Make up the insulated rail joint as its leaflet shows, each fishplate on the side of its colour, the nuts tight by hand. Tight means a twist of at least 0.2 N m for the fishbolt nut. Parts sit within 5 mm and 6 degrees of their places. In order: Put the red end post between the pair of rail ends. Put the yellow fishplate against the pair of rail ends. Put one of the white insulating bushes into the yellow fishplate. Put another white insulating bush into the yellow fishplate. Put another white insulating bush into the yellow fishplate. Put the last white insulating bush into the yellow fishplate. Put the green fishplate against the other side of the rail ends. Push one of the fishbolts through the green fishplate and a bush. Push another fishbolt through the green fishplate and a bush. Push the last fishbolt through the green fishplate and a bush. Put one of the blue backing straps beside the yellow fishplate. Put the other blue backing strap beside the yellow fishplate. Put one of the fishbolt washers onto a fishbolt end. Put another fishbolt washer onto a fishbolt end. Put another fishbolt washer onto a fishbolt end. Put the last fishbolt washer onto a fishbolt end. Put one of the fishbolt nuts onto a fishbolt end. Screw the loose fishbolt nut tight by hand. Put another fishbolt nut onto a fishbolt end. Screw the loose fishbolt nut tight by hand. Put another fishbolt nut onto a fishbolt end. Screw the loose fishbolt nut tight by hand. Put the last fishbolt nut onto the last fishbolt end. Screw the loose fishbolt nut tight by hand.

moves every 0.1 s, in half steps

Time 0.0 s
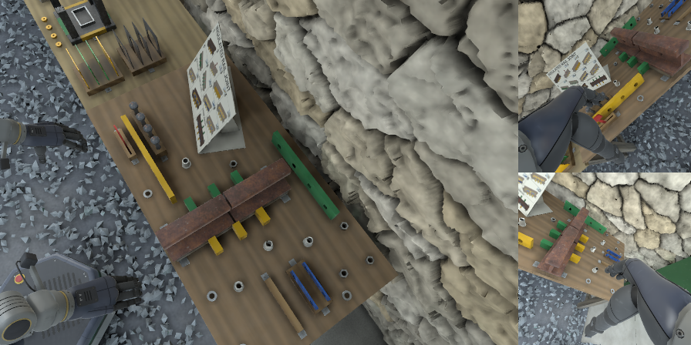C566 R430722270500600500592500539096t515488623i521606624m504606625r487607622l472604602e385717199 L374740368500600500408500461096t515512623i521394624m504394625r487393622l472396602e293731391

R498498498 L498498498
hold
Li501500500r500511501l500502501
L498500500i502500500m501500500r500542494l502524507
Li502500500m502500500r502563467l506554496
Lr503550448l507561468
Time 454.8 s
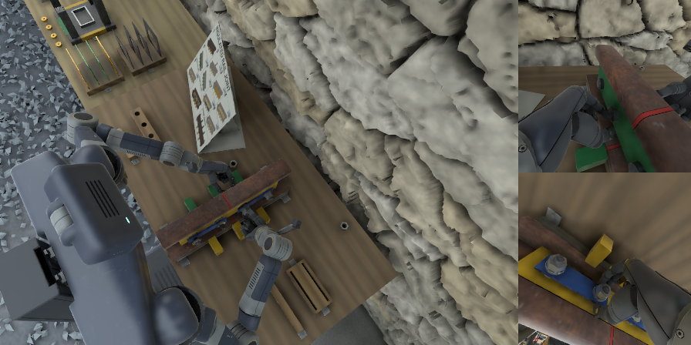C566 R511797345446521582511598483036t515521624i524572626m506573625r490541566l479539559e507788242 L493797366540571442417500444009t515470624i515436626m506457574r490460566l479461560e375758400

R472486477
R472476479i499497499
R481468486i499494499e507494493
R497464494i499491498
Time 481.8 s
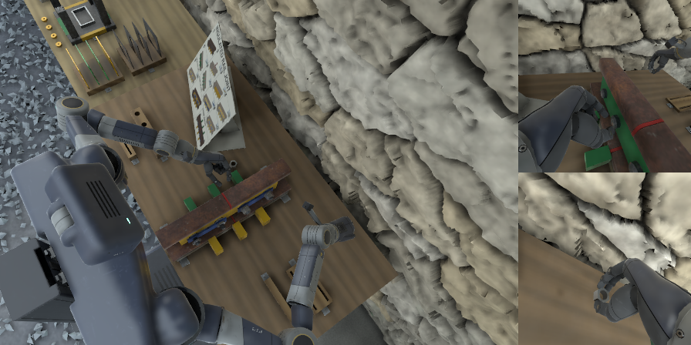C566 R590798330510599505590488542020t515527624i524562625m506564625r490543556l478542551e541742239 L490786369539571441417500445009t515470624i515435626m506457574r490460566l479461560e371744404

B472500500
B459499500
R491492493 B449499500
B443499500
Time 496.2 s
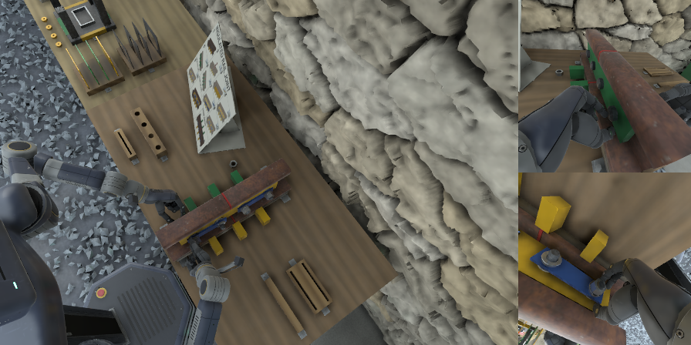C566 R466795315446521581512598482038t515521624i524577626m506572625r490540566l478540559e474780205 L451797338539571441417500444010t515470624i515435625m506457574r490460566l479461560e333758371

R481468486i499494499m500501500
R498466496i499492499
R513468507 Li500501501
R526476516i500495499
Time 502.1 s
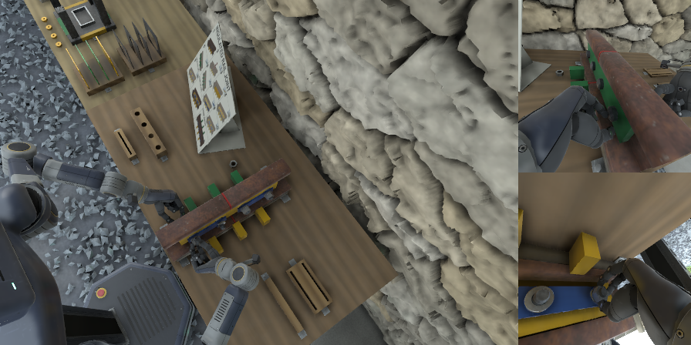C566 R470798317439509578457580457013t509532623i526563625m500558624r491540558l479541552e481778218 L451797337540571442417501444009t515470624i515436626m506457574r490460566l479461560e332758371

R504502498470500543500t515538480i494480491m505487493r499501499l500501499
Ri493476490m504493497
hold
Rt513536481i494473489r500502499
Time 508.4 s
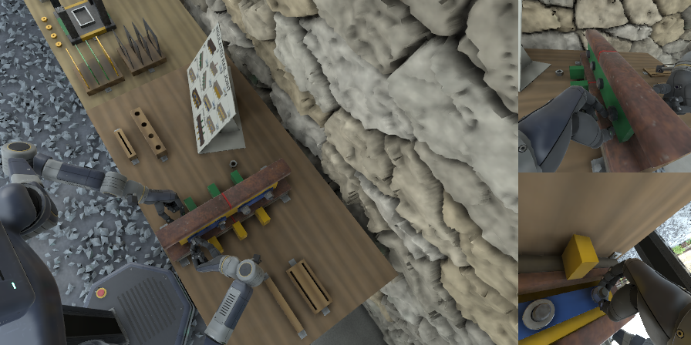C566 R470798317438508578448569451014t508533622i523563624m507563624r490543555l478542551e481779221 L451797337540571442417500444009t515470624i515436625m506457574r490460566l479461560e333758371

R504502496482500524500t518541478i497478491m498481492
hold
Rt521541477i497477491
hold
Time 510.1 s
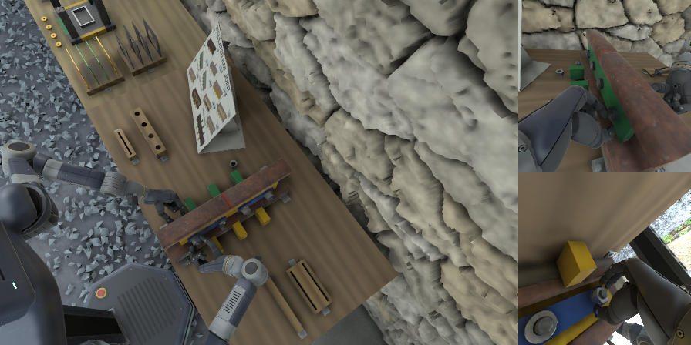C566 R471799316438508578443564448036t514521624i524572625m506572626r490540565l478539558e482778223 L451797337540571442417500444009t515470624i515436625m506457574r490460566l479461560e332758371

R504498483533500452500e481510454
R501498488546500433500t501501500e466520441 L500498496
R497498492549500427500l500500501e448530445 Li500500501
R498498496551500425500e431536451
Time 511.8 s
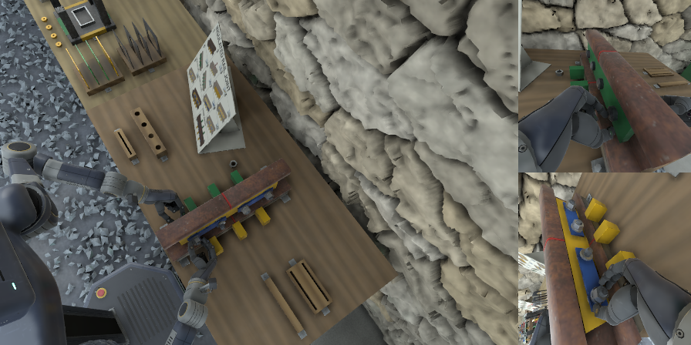C566 R470798316453508588569565531035t515522624i524572625m506571625r490540566l479539560e444788191 L451797337540571442417500444009t515470624i515436625m506457574r490460566l479461560e333758371

Rm500495500
Rt500504500i500496500m500496500
Rt500503500i500496500m500501500
Rt500503500i500496500
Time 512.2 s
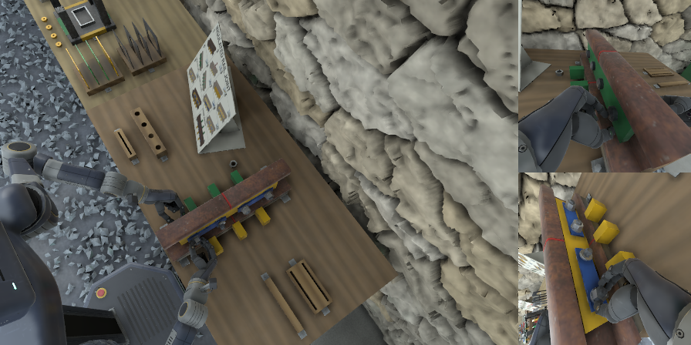C566 R470799316453508588569565531025t515527624i524567625m506568625r490540566l479539560e444788191 L451797337540571442417500444009t515470624i515436625m506457574r490460566l479461560e333758371

Rt500503500i500501500
Rt500503500
Ri500497499m500498499 Li500499500
Rt502519494i499487497m500490497r500500498l500500498
Rt504533486i497479494m499482493r500500497
Rt505539480i497476491m499481491r500500497l501500497
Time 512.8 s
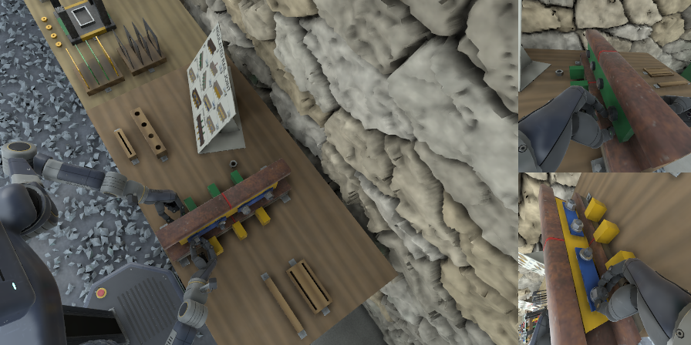C566 R470799316453508588569565531019t516531624i524567625m505564624r490540564l478539558e444788191 L451797337540571442417500444009t515470624i515436625m506457574r490460566l479461560e333758371

R500498498498500500500m500483492r500500497
R502498500488500517500t504539480i496475490m500485493r500500497l501501497e516504517
R506496499474500539500m500486494r500500497
R506496499467500550500r500500497l500500498e534518555
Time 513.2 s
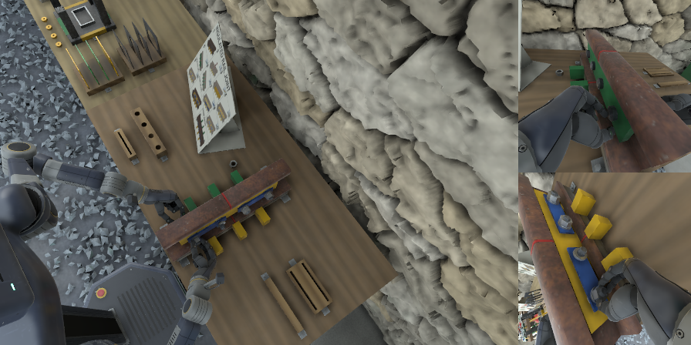C566 R470798316451510587558577524017t513532623i524566625m505563624r490540561l479540555e447790195 L451797337540571442417500444010t515470624i515435625m506457574r490460566l479461560e333758371

R504498500465500554500m501485493r500501497l500500498
R504500498463500554500e569494543
R504500496463500552500t513538480i497478491r500501498l500501498
R502498496475500535500t516538481m499484493r500501498l500501498
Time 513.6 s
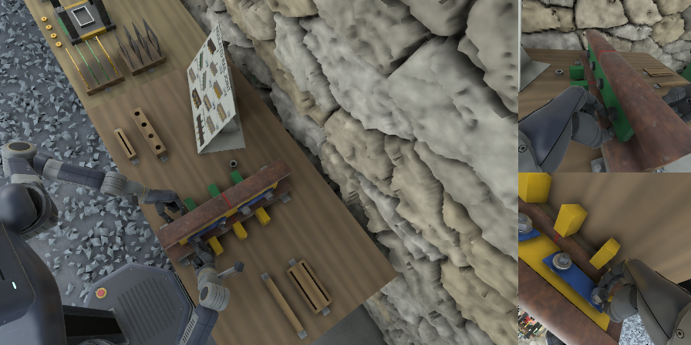C566 R470798317447513584520598498014t504533622i524563624m507563624r490541558l479541552e460789205 L451797337540571441417500444009t515470624i515436625m506457574r490460566l479461560e333758371

Rt519538480m498483492
R499498494498500504500 Li500499501
Rt521538480r499501499l500501499
Rt518533484i497482493m500485493
Rt509514496i498492498m500494498r500501500
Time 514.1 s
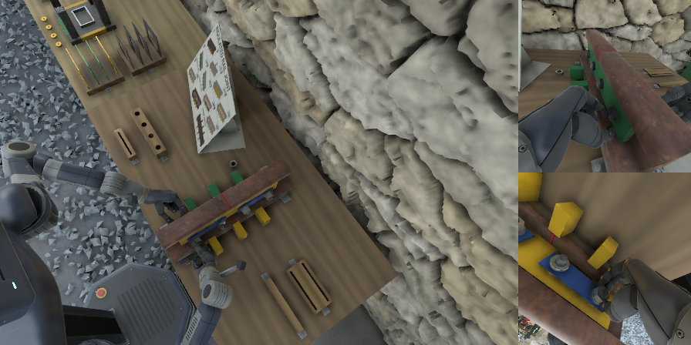C566 R470798317446512583517598496014t504534622i525563624m506563624r490542556l478542551e463788206 L451797337540571441417500444009t515470624i515436626m506457574r490460566l479461560e332758371

Rt500499500i499500500m500501500r501499501l500499501
Rt500498500i499502500m500502500
Rt500497500i499503500m500503500
Rt501496500i500503500m500503500 Li500499500
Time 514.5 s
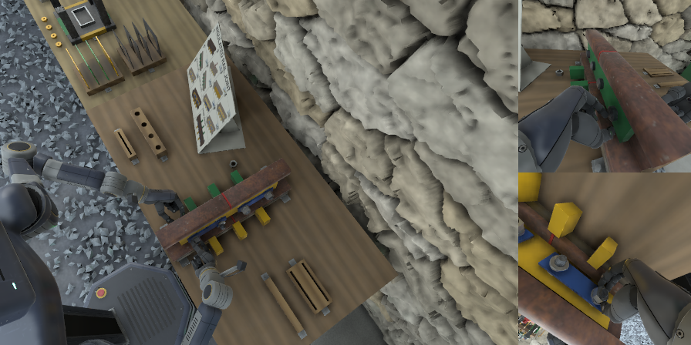C566 R470798317446512583517599496021t504531622i524567625m505567624r491541557l478541552e463788206 L451797337540571442417500444009t515470624i515436626m506457574r490460566l479461560e332758371

Rt505489501i500508500m500508500r500499502l501500501
Rt508491502i499509500m501505501r499501504l501500503 Li500499499
Rt508494502i499504500r499499506l500499503
Rt506498501i499499500r500499503l501497504
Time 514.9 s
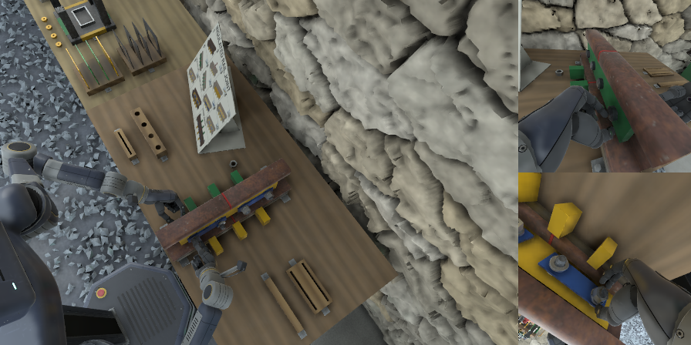C566 R470798316446512583516599496037t512521624i524574625m506572625r490540562l478540555e463788206 L451797337540571442417500444010t515470624i515435625m506457574r490460566l479461560e333758371

Rr500500502l500499505
R503500492i500499500r500501503
R510500481t501500500
R512498477r500500502 Li500500501
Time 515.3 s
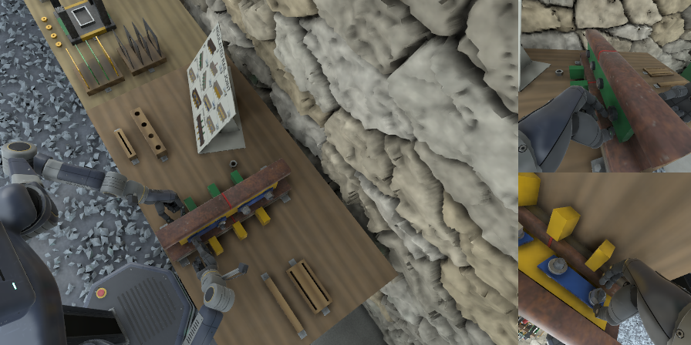C566 R472798315446512583517599496036t514521624i523572625m506572625r490541565l478539559e462788205 L451797337540571441417500444010t515470624i515435625m506457574r490460566l479461560e333758371

R512498479r500499501
R509498485r500499501
hold
hold
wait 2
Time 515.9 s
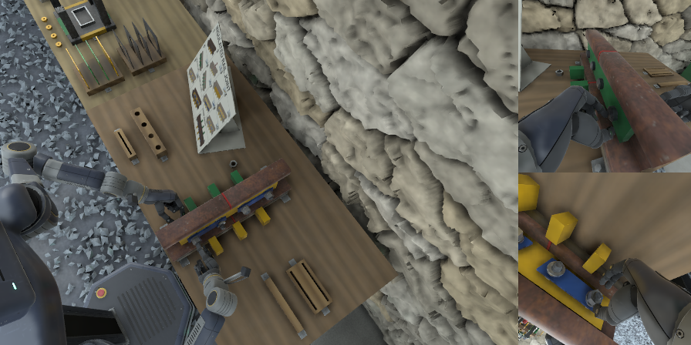C566 R473798312446512583517599496036t515521624i523572625m506572625r490540566l478539559e461788204 L451797337540571442417500444009t515470624i515436626m506457574r490460566l479461560e333758371

R507488485 L489484513
R516470474e513486485 L480466526
R516444474e529478485 L484450522
R510424481e541472492 L493442507
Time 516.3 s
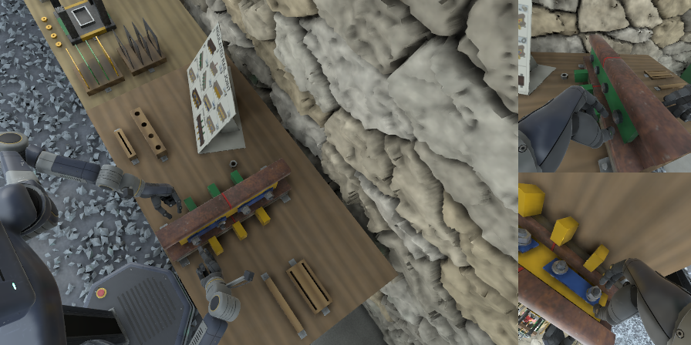C566 R476791308446512584517599496036t515521624i523572625m506572625r490540566l478539559e464785201 L449790341540571442417500444010t515470624i515435626m506457574r490460566l479461560e330748375

R503414492e550468499 L498462498
R500410498e555462505
R498410498e557460508 L500498498
R498414498e553458511
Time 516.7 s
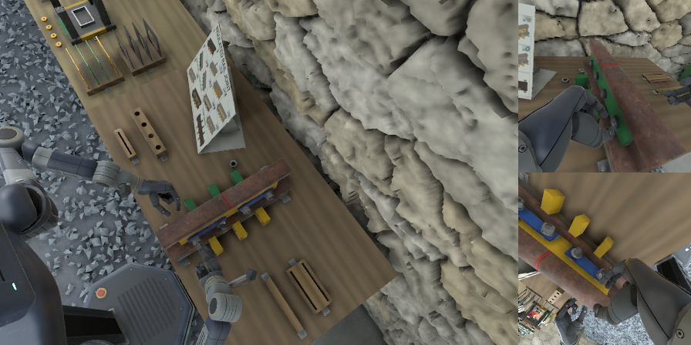C566 R477772307446513583517599496036t515521624i523572625m506572625r490540566l478539559e476777202 L449786341540571441417500444010t515470624i515435626m506457574r490460566l479461560e330745376

R498430498
R498448500
R500472500
R500492498
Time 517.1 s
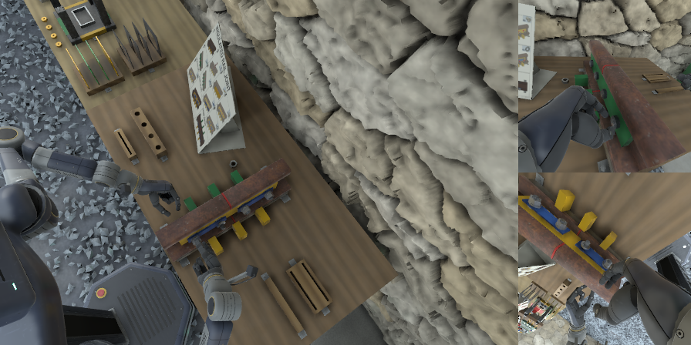C566 R477760307446513583517599496036t515521624i523572625m506572625r490540566l478539559e483771204 L449786341540571441417500444010t515470624i515435626m506457574r490460566l479461560e330745376

hold
hold
hold
hold
R500500500
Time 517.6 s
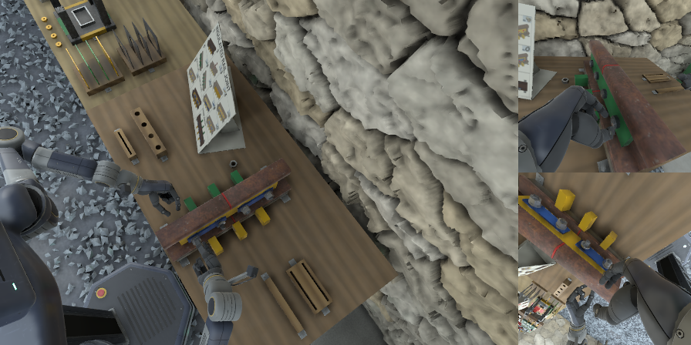C566 R477761307446512583516599496036t515521624i523572625m506572625r490540566l478539559e483771204 L449786341540571441417500444010t515470624i515435626m506457574r490460566l479461560e330745376

hold
hold
hold
B503503500
B511511500
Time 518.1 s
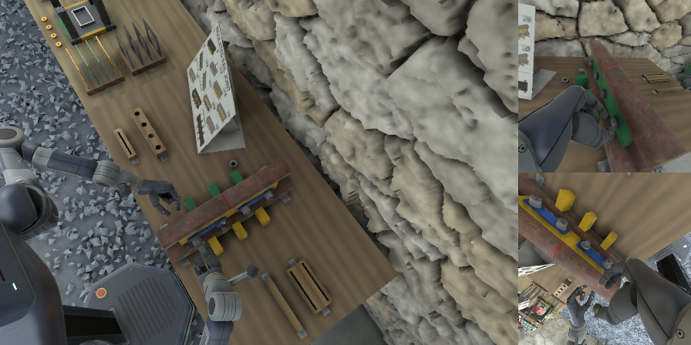C566 R477761307446512583516599496036t515521624i523572625m506572625r490540566l478539559e483771204 L449786341540571442417500444010t515470624i515435626m506457574r490460566l479461560e330745376

B521522500
B530531500
B536537500
B538539500
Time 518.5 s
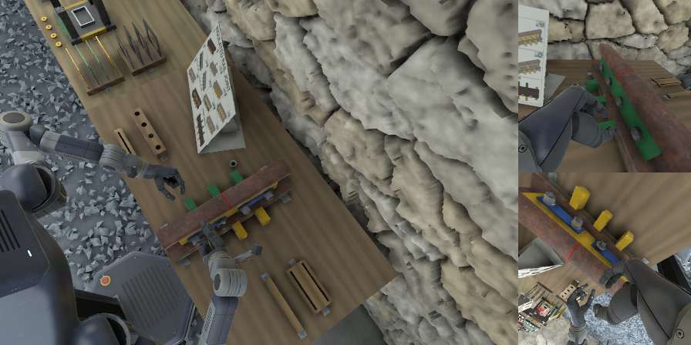C566 R479761321446512583516599496036t515521624i523572625m506572625r490540566l478539559e486771222 L451785355540571442417501444010t515470624i515435626m506457574r490460566l479461560e333744393

B534535500
B527527500
B517517500
hold
